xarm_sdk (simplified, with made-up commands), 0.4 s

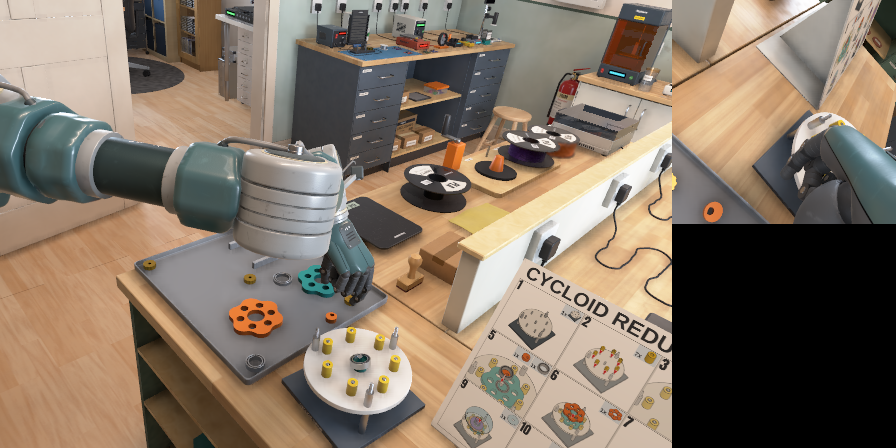R 501 -332 113, -4 17 -98, 14 -97 -18, 32, tips 15 14 124, 15 78 125, 6 43 74, -10 41 66, -21 39 60. Base. Camera -46 -775 659, 65 56 -51, 70 -70 12
arm.set_servo_cartesian([501.0, -332.1, 113.4, -169.8, 1.1, 8.4])
arm.set_gripper_position(280)
arm.move_thumb(14.9, 14.1, 124.1)
arm.move_index(15.0, 78.0, 125.3)
arm.move_middle(5.5, 43.4, 74.2)
arm.move_ring(-9.8, 40.7, 66.1)
arm.move_little(-21.3, 39.5, 59.6)
base.move(0.0, 0.0, 0.0)

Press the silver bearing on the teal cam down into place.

arm.set_servo_cartesian([441.0, -409.7, 139.8, -163.9, 0.5, 5.5])
arm.set_gripper_position(186)
arm.move_thumb(15.0, 19.4, 123.8)
arm.move_index(15.1, 73.2, 124.6)
arm.move_middle(6.4, 43.5, 73.5)
arm.move_ring(-9.8, 39.8, 65.9)
arm.move_little(-21.3, 38.5, 59.6)
